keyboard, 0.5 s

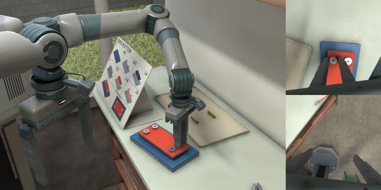R -190 457 531, 0 100 0, -56 0 -83, 128. L 101 749 937, 0 100 0, -62 0 -78, 30. Camera 809, -3 50 87, 100 5 0

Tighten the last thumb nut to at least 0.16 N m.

L> d1 q60
